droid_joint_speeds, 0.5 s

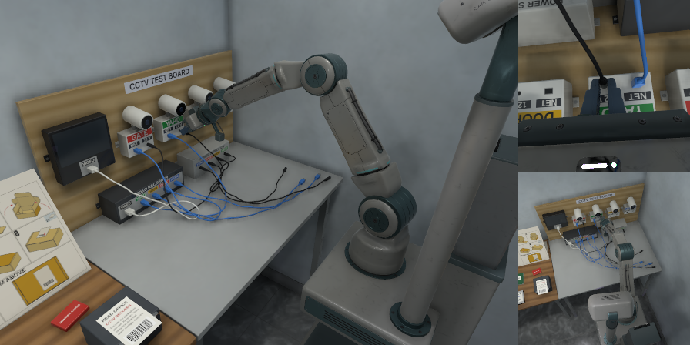R joints 9 33 12 88 -23 10 17, 789 -1 209, 77 2 -63, -3 100 0, 10. Torso joints 422. Base. Camera -84 785 717, 49 -71 -51, -81 -59 3

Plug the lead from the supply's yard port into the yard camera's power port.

[-0.02, 0.05, -0.01, -0.10, -0.01, 0.05, -0.01, 1.00, 0.000, 0.000, 0.000, 0.000]
